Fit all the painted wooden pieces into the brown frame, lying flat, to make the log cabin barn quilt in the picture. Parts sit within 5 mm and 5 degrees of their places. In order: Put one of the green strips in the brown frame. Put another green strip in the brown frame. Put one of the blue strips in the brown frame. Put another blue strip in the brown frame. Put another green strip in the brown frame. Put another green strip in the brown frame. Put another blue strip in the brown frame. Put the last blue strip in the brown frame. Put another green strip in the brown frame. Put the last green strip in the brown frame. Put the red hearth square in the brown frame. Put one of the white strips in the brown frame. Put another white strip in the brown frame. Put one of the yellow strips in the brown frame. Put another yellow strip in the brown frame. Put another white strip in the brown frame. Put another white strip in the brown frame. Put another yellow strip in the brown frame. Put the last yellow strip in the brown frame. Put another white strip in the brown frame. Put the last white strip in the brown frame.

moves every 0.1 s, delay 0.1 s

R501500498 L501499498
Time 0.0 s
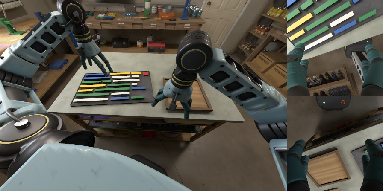C552 R530582296500600500409500542111t519434631i519566631m481566631r481434631e592559265 L446575347500600500591500458112t519566631i519434631m481434631r481566631e397553298 E525552

R501497499 L500496498
R501490499e500491500 L500490498e501492501
R500483499e499483500 L500483499e501484501
R500480498e500479500 L501480499e500479500
R500484498 L501483498e500482500
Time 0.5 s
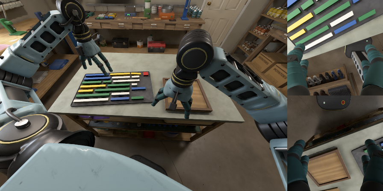C552 R530582296500600500409500542111t519434631i519566631m481566631r481434631e592559265 L445575347500600500591500458112t519566631i519434631m481434631r481566631e397553298 E525552

hold
hold
hold
hold
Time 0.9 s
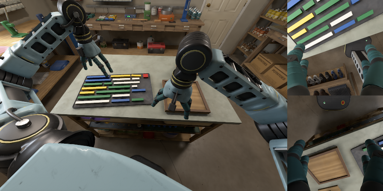C552 R530583296500600500409500542111t519434631i519566631m481566631r481434631e592560265 L446576347500600500591500458112t519566631i519434631m481434631r481566631e397553298 E525552

hold
hold
Re503494499
Re508481497
Re511468495 Le501501501
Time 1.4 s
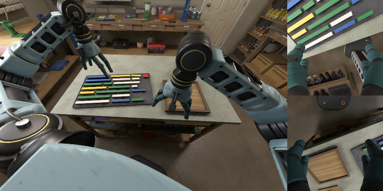C552 R530583296500600500409500542111t519434631i519566631m481566631r481434631e593559265 L446576347500600500591500458112t519566631i519434631m481434631r481566631e397553297 E525552

Re512460493
Re510459492
hold
hold
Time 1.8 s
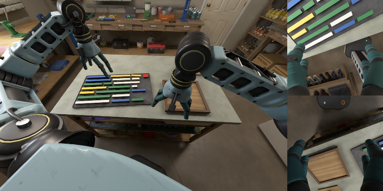C552 R530583296501600500409501542111t519434631i519566631m481566631r481434631e596549263 L446575347500600500591500458112t519566631i519434631m481434631r481566631e397553298 E525552

hold
hold
hold
B500501502
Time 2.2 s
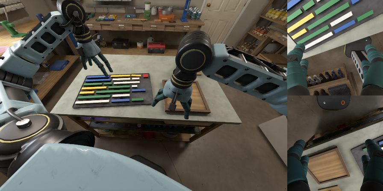C552 R530583296500600500409500542111t519434631i519566631m481566631r481434631e597545262 L446575347500600500591500458112t519566631i519434631m481434631r481566631e397553298 E525552

B502505508
B505511518
B508517529
B511524539
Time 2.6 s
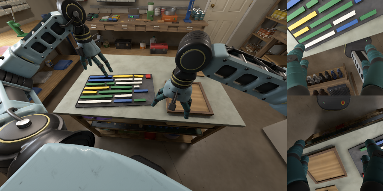C552 R530583296500600500409500542111t519434631i519566631m481566631r481434631e597545262 L445575347500600500591500458112t519566631i519434631m481434631r481566631e398553299 E525552

B513530549
B515535558
L498500499 B517540567
B518544573
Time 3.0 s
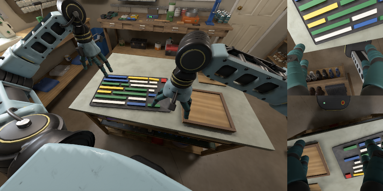C552 R530583296500600500409500542111t519434631i519566631m481566631r481434631e598545258 L445575347500600500591500458112t519566631i519434631m481434631r481566631e400553298 E525552

B519547578
B520550581
B520551584
B520552584
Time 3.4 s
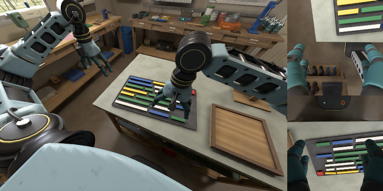C552 R530583296500600500409500542111t519434631i519566631m481566631r481434631e599545257 L445575347500600500591500458112t519566631i519434631m481434631r481566631e401553298 E525552

B520551583
B520549581
B519546577
B518544572
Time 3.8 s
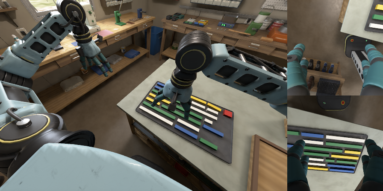C552 R530583295500600500409500542111t519434631i519566631m481566631r481434631e600544257 L445576347500600500591500458112t519566631i519434631m481434631r481566631e401553297 E525552

B516540565
B514535557
B512529548
B510523539
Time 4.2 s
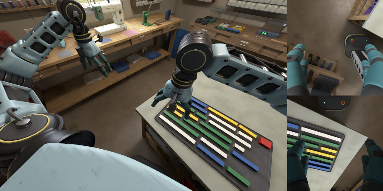C552 R530583295500600500409500542111t519434631i519566631m481566631r481434631e599545259 L446576347500600500591500458112t519566631i519434631m481434631r481566631e400553297 E525552

B508516528
B505509517
hold
hold
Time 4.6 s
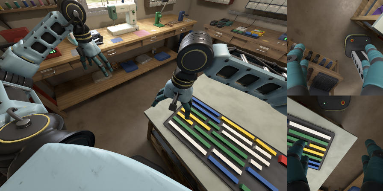C552 R530583295500600500409500542111t519434631i519566631m481566631r481434631e598545261 L446576347500600500591500458112t519566631i519434631m481434631r481566631e398553297 E525552

hold
hold
hold
hold
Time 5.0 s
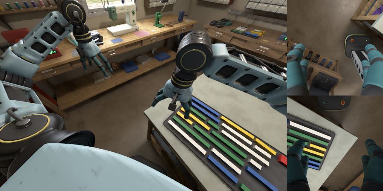C552 R530583296500600500409500542111t519434631i519566631m481566631r481434631e597545263 L445575347500600500591500458112t519566631i519434631m481434631r481566631e397553298 E525552

hold
hold
hold
E490499
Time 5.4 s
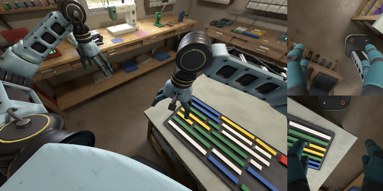C552 R530583296500600500409500542111t519434631i519566631m481566631r481434631e597545262 L446575347500600500591500458112t519566631i519434631m481434631r481566631e397553298 E525552

E468496
E436491
E403486
E374482
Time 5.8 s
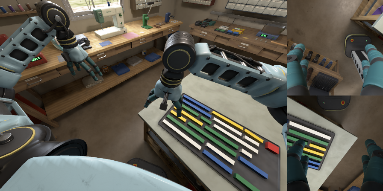C551 R519583299500600500404500528111t519434631i519566631m481566631r481434631e590545276 L428576337500600500596500472112t519566631i519434631m481434631r481566631e388554281 E516551

E354480
E345479
E348479
E362481
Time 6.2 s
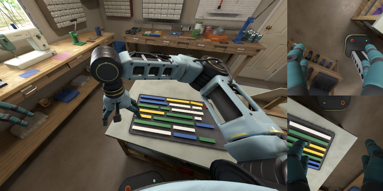C546 R476585295500600500405500469111t519434631i519566631m481566631r481434631e548547315 L379578275500600500595500530112t519566631i519434631m481434631r481566631e377555206 E482546

E386485
E419489
hold
hold
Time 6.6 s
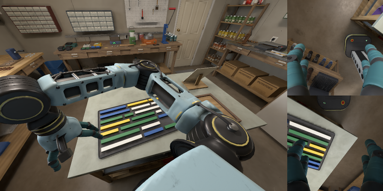C542 R448587275500600500429500430111t519434631i519566631m481566631r481434631e503549326 L370579214500600500571500570112t519566631i519434631m481434631r481566631e400557151 E455542

hold
hold
hold
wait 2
R510498511501508501500e513489508
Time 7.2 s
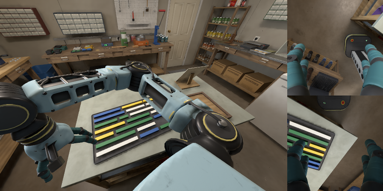C542 R446587272500600500432500427111t519434631i519566631m481566631r481434631e498549325 L371580208500600500568500573112t519566631i519434631m481434631r481566631e403557147 E453542

R520495523502517501500e526483515
R533492538504528502500
R542490547505535503500
R547489553505540503500
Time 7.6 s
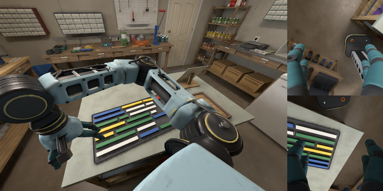C542 R452585280499600503420501441111t519434631i519566631m481566631r481434631e505545329 L371580208500600500568500573112t519566631i519434631m481434631r481566631e403557147 E453542

R548488555505542504500
R549488556505543504500
R549488557505543505500
R550489557505543505500
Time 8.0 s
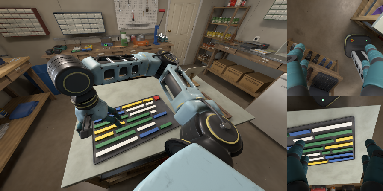C542 R466582296496600509402498481111t519434631i519566631m481566631r481434631e524544337 L371579208500600500568500573112t519566631i519434631m481434631r481566631e403557147 E453542

R550489557505543506500e572502502
R550488557505543507500
R549488557504543508500
R549488557504543508500
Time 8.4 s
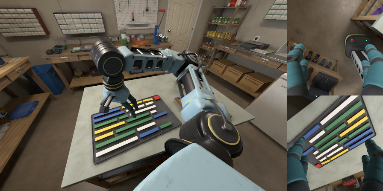C542 R481578314494599515404490526111t519434631i519566631m481566631r481434631e547545339 L371579208500600500568500573112t519566631i519434631m481434631r481566631e403557147 E453542

R549489557504543509500
R549489556504542510500
R550489557504542510500
R550488556503542511500
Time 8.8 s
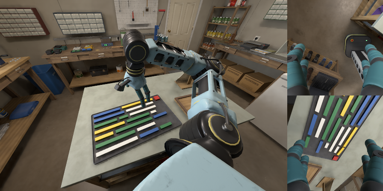C542 R495575332492597521427480565111t519434631i519566631m481566631r481434631e567549334 L371579208500600500568500573112t519566631i519434631m481434631r481566631e402557147 E453542

R550488557503542512500
R550488557503542513500
R550488557503542513500
R550489557503541514500
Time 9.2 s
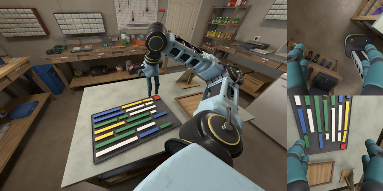C542 R510571350490596527465471589111t519434631i519566631m481566631r481434631e582553326 L370579208500600500568500573112t519566631i519434631m481434631r481566631e402557147 E453542

R550489557503541514500
R550489557503541515500
R550488556502541516500
R550488556502540517500
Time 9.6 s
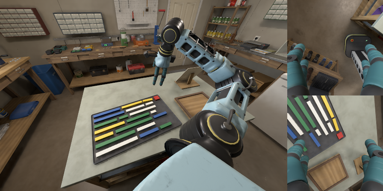C542 R525568368488593534511468594111t519434631i519566631m481566631r481434631e589555319 L370579208500600500568500573112t519566631i519434631m481434631r481566631e402557147 E453542

R549488557502540517500
R549488557502540518500
R549489557502540518500e498501503
R549489556502539519500e496500506
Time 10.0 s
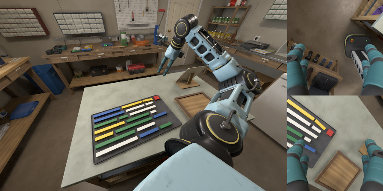C542 R539564385486591539555474579111t519434631i519566631m481566631r481434631e591555317 L370579208500600500568500573112t519566631i519434631m481434631r481566631e402557147 E453542

R548489554501538519500e492500509
R542490548501533517500
R535492539501527514500
R523495525502518509500
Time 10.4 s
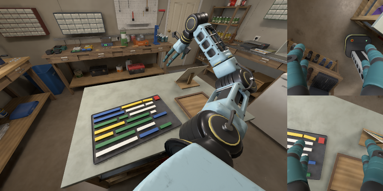C542 R553561402485588545585488552111t519434631i519566631m481566631r481434631e589555319 L370579208500600500568500573112t519566631i519434631m481434631r481566631e402557147 E453542

hold
hold
hold
hold
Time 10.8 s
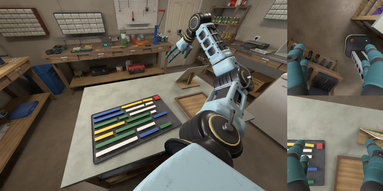C542 R558560407485587548591493541111t519434631i519566631m481566631r481434631e588554320 L370579208500600500568500573112t519566631i519434631m481434631r481566631e402557147 E453542

hold
hold
hold
R500498498
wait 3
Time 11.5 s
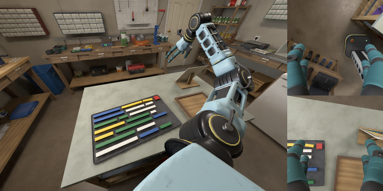C542 R558560407485587548591493541111t519434631i519566631m481566631r481434631e588554320 L370579208500600500568500573112t519566631i519434631m481434631r481566631e402557147 E453542

hold
R494506492499496498500t500512500i500488500m500488500r500512500
R487514484498492495500
R479522476497488492500t500511500i500489500m500489500r500511500
R475526472497486491500t500510499i500490499m500490499r500510499
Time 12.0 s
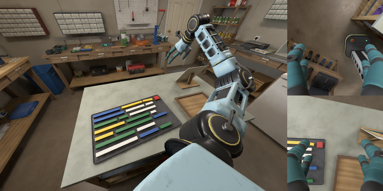C542 R555562404486587546589491545095t519445631i519556632m481556632r481444632e589555320 L370579208500600500568500573112t519566631i519434631m481434631r481566631e402557147 E453542

R473529470496484491500t500511500i500489500m500489500r500511500
R472529470496483491500t500511500i500489500m500489500r500511500
R472530469496483491500t500512500i500489500m500489500r500511500
R472530469496483491500t500512500i500489500m500489500r500511500
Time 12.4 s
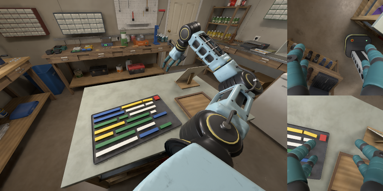C542 R547571396488590541579483560071t519457631i519545631m481545631r481455631e592556316 L370579208500600500568500573112t519566631i519434631m481434631r481566631e402557147 E453542

R472531469495483492500t500512500i500489500m500489500r500511500
R472530469495483492500t500512500i500489500m500489500r500511500
R472530470495483492500t500512500i500488500m500488500r500512500
R472530470495482493500t500505500i500488500m500488500r500512500
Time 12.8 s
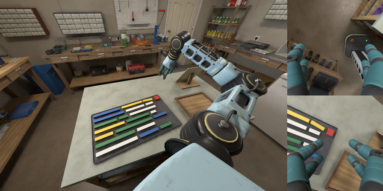C542 R538581386490593535565479573044t519472631i519532631m481532631r481468632e593556315 L370579208500600500568500573112t519566631i519434631m481434631r481566631e402557147 E453542

R472530469495482493500t500504500i500494500m500494500r500506500e498502504
R472530469495482493500e497502505
R472530469495482493500t500506499i500493498m500493498r500507498e496501506
R472530470495482494500t500501499i500498499m500498499r500502499e494500508
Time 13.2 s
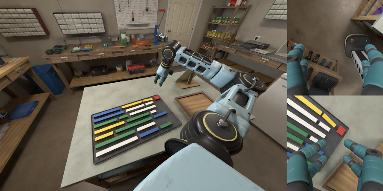C542 R529590377491595529548478585031t519477631i519525632m481525632r481475632e593556315 L370579208500600500568500573112t519566631i519434631m481434631r481566631e402557147 E453542

R472530470495482494500t500500499i500498500m500498500r500502500e493499509
R472529470495482494500t500498500e491499510
R472529470495482495500e489499512
R472530470495483495500e487499513
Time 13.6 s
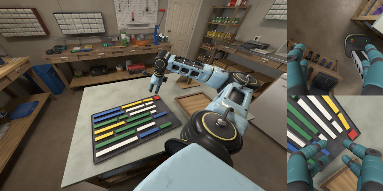C542 R520600368493597523529480594027t519478630i519522631m481522631r481478631e591556318 L370579208500600500568500573112t519566631i519434631m481434631r481566631e402557147 E453542

R472530469495482495500e485500514
R472530469495482495500
R472530469495482496500
R473529470495482496500
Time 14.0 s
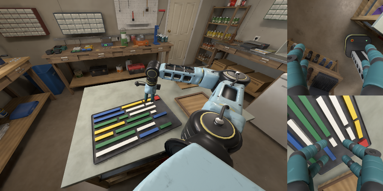C542 R511610359495599517509484598027t519478631i519522631m481522631r481478631e586556322 L370579208500600500568500573112t519566631i519434631m481434631r481566631e402557147 E453542

R473530470494482496500
R473529470494482497500
R473530470494482497500
R472530470494482497500
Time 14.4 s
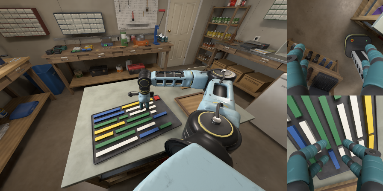C542 R502619349497599510489490599027t519478631i519522631m481522631r481478631e580557327 L371579208500600500568500573112t519566631i519434631m481434631r481566631e402557147 E453542

R472530470494482498500e469505518
R473529470494482498500
R475527473495483499500
R479523476496485499500
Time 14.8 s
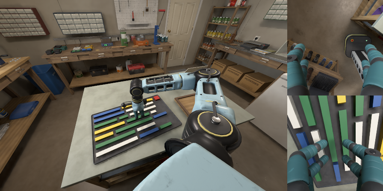C542 R494629340499600503470497595027t519478631i519522631m481522631r481478631e570559333 L371579208500600500568500573112t519566631i519434631m481434631r481566631e402557147 E453542

R485516483497490499500
hold
hold
hold
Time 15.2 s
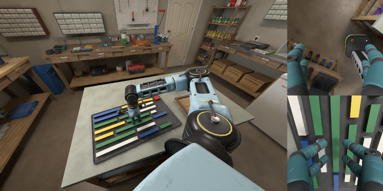C542 R489634335500600500460500592027t519478631i519522631m481522631r481478631e563561336 L371580208500600500568500573112t519566631i519434631m481434631r481566631e403557147 E453542

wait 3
R501500500
hold
R502500501
hold
R501500500
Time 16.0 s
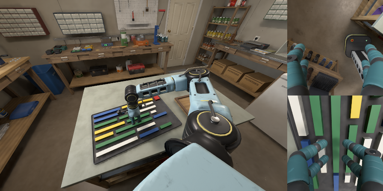C542 R489634335500600500460500592027t519478631i519522631m481522631r481478631e563561336 L371580208500600500568500573112t519566631i519434631m481434631r481566631e403557147 E453542

hold
hold
R501507500
R501513500
R501520500
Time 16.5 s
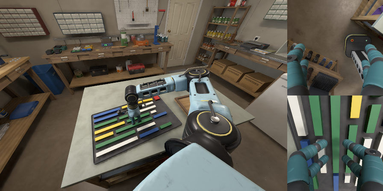C542 R489635335500600500460500592027t519478631i519522631m481522631r481478631e563561336 L371580208500600500568500573112t519566631i519434631m481434631r481566631e403557147 E453542

R500522500
R500523500
R500522500500500501500
R501522500
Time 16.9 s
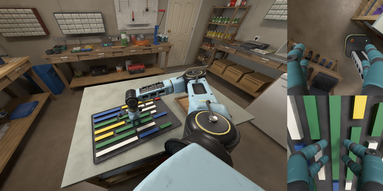C542 R489642335500600500460500592027t519478631i519522631m481522631r481478631e561563336 L371579208500600500568500573112t519566631i519434631m481434631r481566631e403557147 E453542

R501520500
R501515499
hold
hold
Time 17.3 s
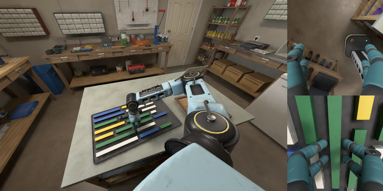C542 R488648335500600500460500592027t519478631i519522631m481522631r481478631e560565336 L371579208500600500568500573112t519566631i519434631m481434631r481566631e403557147 E453542

hold
hold
Rt500504501i500495500m500495500r500505500
hold
Rt500504500i500495500m500495500r500505500
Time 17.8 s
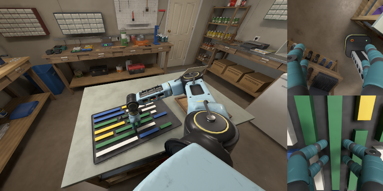C542 R488649335500600500460500592026t519478631i519521631m481521631r481479631e560565337 L371580208500600500568500573112t519566631i519434631m481434631r481566631e403557147 E453542

Ri500498500m500498500r500502500
Rt500505498i500493497m500493497r500507497
Rt500509496i500486494m500486494r500514494
R501497500t500513495i500480491m500480491r500520491
R501485500m500481492r500519492
R503472501t500511496
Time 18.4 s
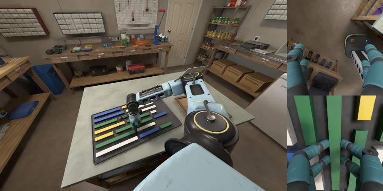C542 R488648335500600500460500592016t519483630i519516630m481516630r481484630e560565336 L371579208500600500568500573112t519566631i519434631m481434631r481566631e403557147 E453542

R514462504500506500500
R528461508501513500500
R546471514501521500500
R560484518501528500500
